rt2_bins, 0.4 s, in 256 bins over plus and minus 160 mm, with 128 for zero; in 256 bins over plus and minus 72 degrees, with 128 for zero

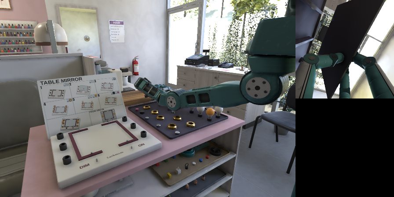R 695 -143 143, 14 -99 0, -7 -1 100, 0, tips 0 -11 146, 5 3 151, -5 3 151. Base. Camera -143 560 427, 80 -52 -30, -55 -84 -2

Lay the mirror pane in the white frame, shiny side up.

0 127 128 134 128 128 128 199 128 128 128 128 128 128 128 128 128 128 128 128
